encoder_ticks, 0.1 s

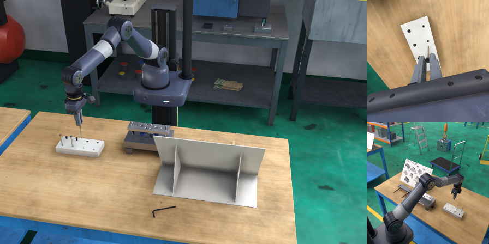R joints 19 55 46 0 79 -110, 631 -199 994, 0 0 -100, 100 2 0, 10. Torso joints 523. Base. Camera 1956 489 1969, -82 -14 -56, -18 98 2
2267,2671,2575,2049,2948,795,10,523,0,0,2048

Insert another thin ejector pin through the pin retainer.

2258,2636,2556,2049,3004,804,0,523,0,0,2048
